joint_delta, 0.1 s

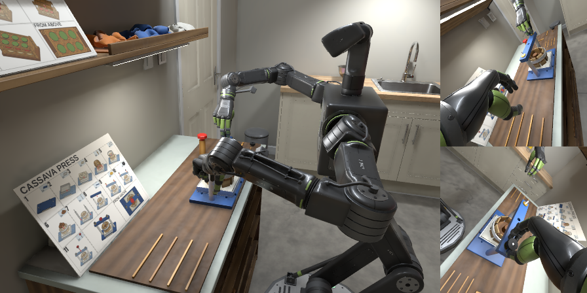R joints 102 45 -98 97 124 -62 -47, 461 -109 221, 0 0 -100, -1 100 0, 21, tips 14 28 124, 24 63 125, 6 64 125, -10 43 56, -22 42 51. L joints 122 96 -114 113 124 -58 -44, 391 332 238, 15 -21 -97, -56 79 -26, 35, tips 15 -22 124, 24 -72 125, 6 -72 125, -10 -40 66, -21 -39 60. Torso joints 432. Base. Camera 164 1076 699, 24 -88 -40, -96 -27 0

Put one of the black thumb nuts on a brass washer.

R579536413602386631792485t503516496i499493498m501492497r500500500l501500501 L501499501499500498501501t500500500i500499500r500500500l501500499 T498 B500500500
